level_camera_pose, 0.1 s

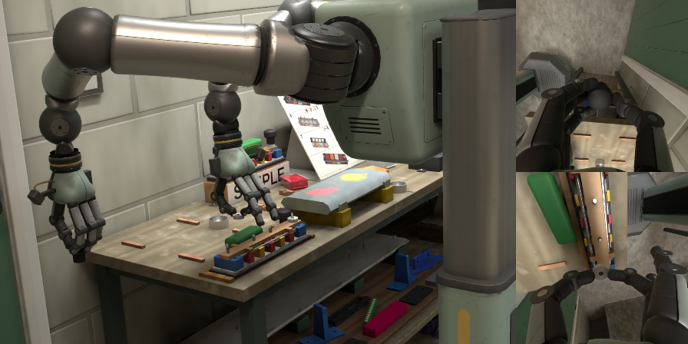R -70 474 1506, 8 99 -11, 75 -14 -65, 16, tips 0 -19 129, 23 77 145, 0 15 130, -23 77 145. L -381 466 1373, 0 100 1, -82 -1 57, 31, tips 0 22 144, 23 -15 145, 0 -27 147, -23 -14 144. Base. Camera 585, -2 25 97, 100 6 0
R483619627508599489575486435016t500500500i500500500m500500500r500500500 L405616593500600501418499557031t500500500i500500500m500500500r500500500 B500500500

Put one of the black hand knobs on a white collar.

R477620619508599488577486437001t500504497m500493496 L405616593500600501418499557016t500487496i500502499m500519494r500501500
